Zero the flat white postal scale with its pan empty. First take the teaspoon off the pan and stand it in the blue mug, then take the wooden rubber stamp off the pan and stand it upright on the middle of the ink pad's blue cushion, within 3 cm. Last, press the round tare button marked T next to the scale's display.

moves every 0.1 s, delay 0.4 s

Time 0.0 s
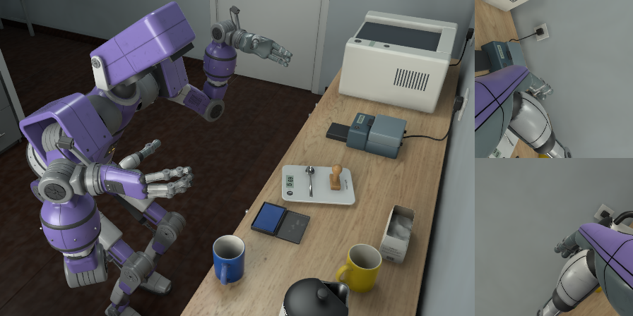C539 R464638421578493562562503422096t515488623i521606624m504606625r487607622e406716417 L524644563527487405409463479096t515512623i521394624m504394625r487393622e470715599

hold
Lm500502500
Li498500500m500519499r500511501
L500500500i496500500m500544485r500542494
Li495500500m502556462r502564467
Li496500500m502543456r503553448
Lm502519467r503526454
Lr501503475
Lm500501493r500500492
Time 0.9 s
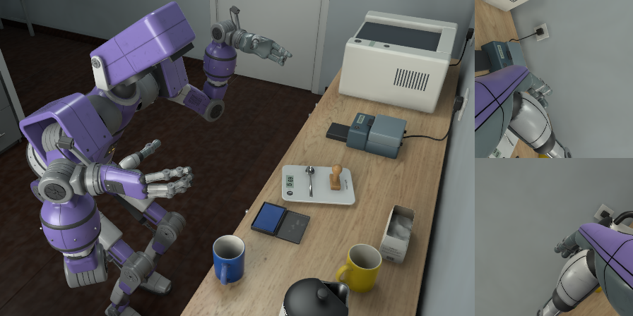C539 R464638421578493562562503422096t515488623i521606624m504606625r487607622e406716417 L524644563527487405409463479081t515512623i518394624m504437611r488435615e470715599

Li500503501m500500496r500500496
L502502494502501500500t500494501i500511501r500500498
L504506485505504500500t500489502i500516500
L508510473508506500500t500488501i500514496
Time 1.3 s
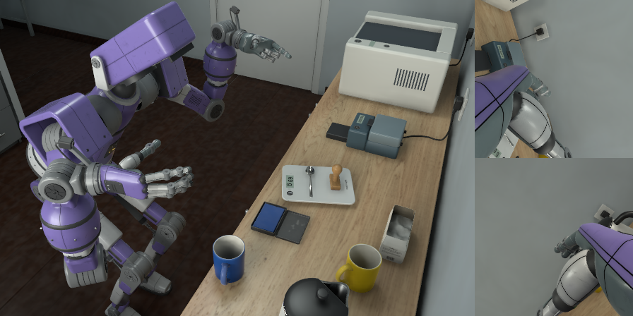C539 R464638421578493562562503422096t515488623i521606624m504606625r487607622e406716417 L524644563527487405409463479072t515512623i515395624m506456578r490460568e470715599

L511514463511508500500t500489499i500512488
L513517457514510500500t500490494i501512484
L513519453515511500500t500489487i501511487
L513519454516511500500t501488484i501510494e517482504
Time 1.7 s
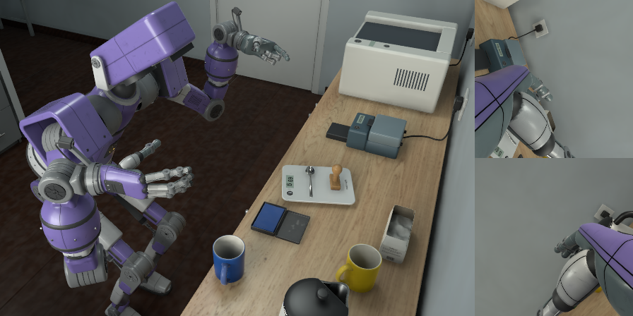C539 R464638422578493562562503422096t515488623i521606624m504606625r487607622e406716417 L526647556522493403409464482054t515503625i516411624m506456575r490460566e471714600

L514519455516510500500t501490487i501510498
L514520457517510499500t501488493i500506500
L513520459517509498500t501490498i501505500
L512520462517509498500t501491500i500501500
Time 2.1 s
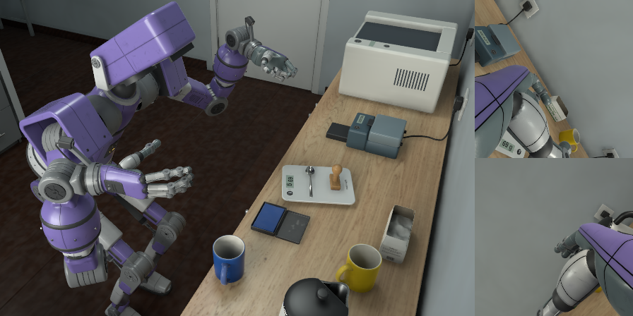C539 R464638422578493562562503422096t515488623i521606624m504606625r487607622e406716417 L531655537507515401406467489032t516488613i517425608m506456575r490460566e476708602

L512520466517508498500t500498499i501505498m500500498r500500499
L511521469518508498500t499503500i500502500m500500499r500500499
L511521472517507498500t500499499r500501500
L510521475517506497500m500500501r500500501
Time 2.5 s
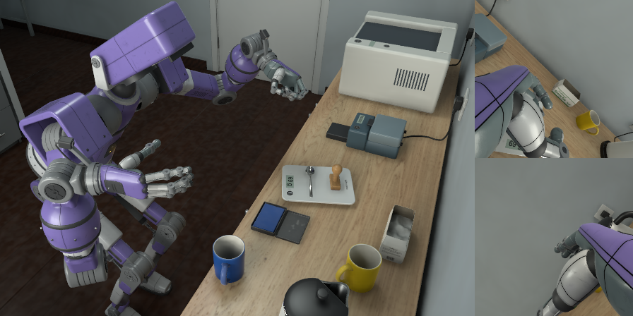C539 R464638422578493562562503422096t515488623i521606624m504606625r487607622e406716417 L536665520493538408405470495016t517476607i517432608m506456575r490460566e485697602

L509521477518506496500t501495500
L509521480518506496500t500496499i501506498m500500499r500499499
L508522483518506496500t501491497i502511495m500500497r500500497
L507522487518505495500t500499499i500502499m500500501r500500499
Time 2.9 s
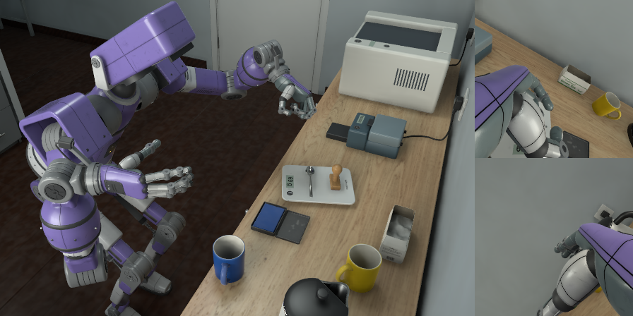C539 R464638422578493562562503422096t515488623i521606624m504606625r487607622e406716417 L540675509485561422403474498014t517474606i517434608m506456574r490460566e495691594

L507521490518504495500t500502501i499496501m500500502r500500501
L507522491518504495500m500500502
L506523492518504494500r500500501
L506523492518504494500
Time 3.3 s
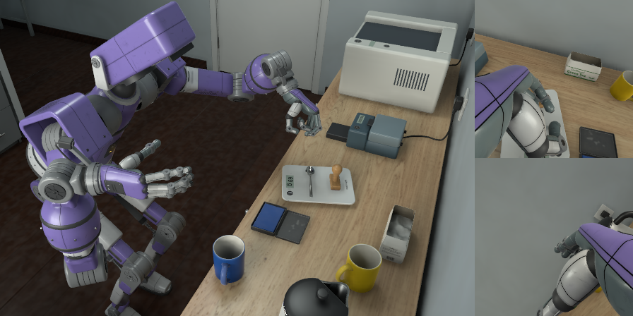C539 R464638421578493562562503422096t515488623i521606624m504606625r487607622e406716417 L544685502483580442402480501003t518468604i519442605m506456572r490460564e501688584

L506524492518505494500
L506524492518505495500
L505524493518504495500
L504528493516503495500
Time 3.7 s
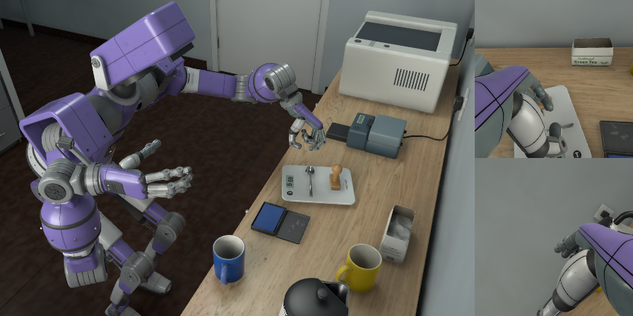C539 R464638422578493562562503422096t515488623i521606624m504606625r487607622e406716417 L547695499487593467401487502011t517472606i518435607m506456574r490460566e505686577

L504535495512503496500
L503535497508502497500
L501527499
L500516499
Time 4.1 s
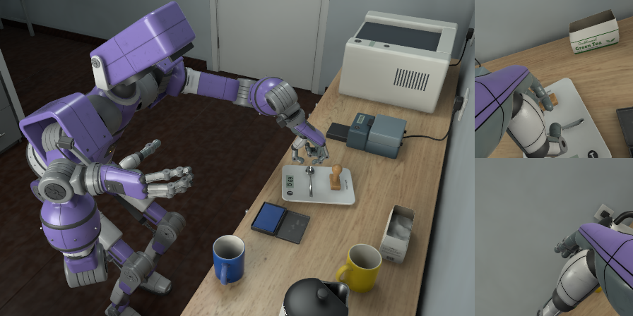C539 R464638421578493562562503422096t515488623i521606624m504606625r487607622e406716417 L549707497492599493400493506011t517472606i518435607m506456574r490460566e506686569

L500506500
hold
hold
L504506500500501500500
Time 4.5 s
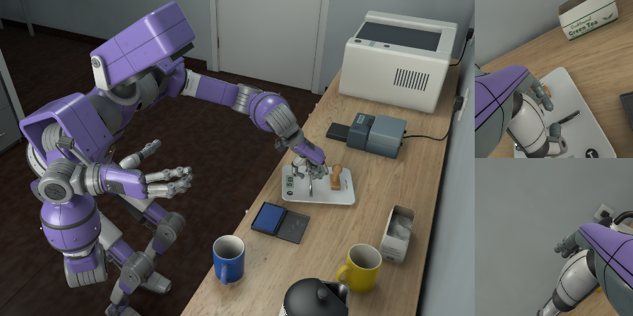C539 R464638421578493562562503422096t515488623i521606624m504606625r487607622e406716417 L550718497495600500400495507011t517472606i518435607m506456574r490460566e505690568

L509513501
L508518501500501500500
L505519500500501500500
L503516500
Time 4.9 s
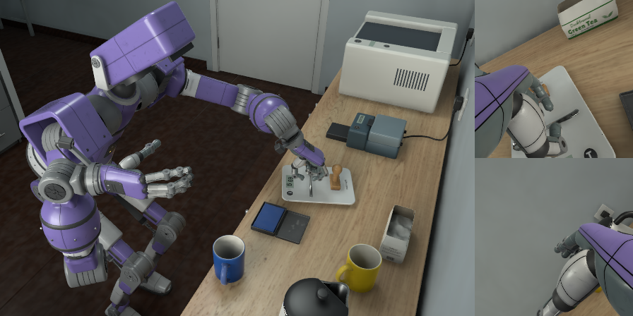C539 R464638421578493562562503422096t515488623i521606624m504606625r487607622e406716417 L551719497495600500400495508011t517472606i518435607m506456574r490460566e505691568

L501513500
L500509500
L500507500
L500504500
